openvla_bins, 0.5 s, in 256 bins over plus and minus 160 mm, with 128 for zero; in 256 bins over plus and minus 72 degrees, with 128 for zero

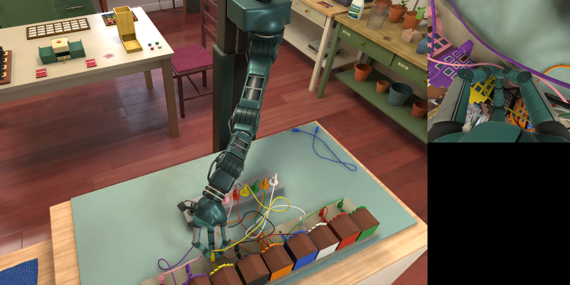R -5 304 853, 5 98 20, 84 -15 51, 1, tips 0 -13 152, 0 0 148, -11 7 152. Base. Camera 1708, 0 -72 -70

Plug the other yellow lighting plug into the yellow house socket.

130 129 129 129 123 133 16 128 128 128 128 128 128 128 128 128 128 128 128
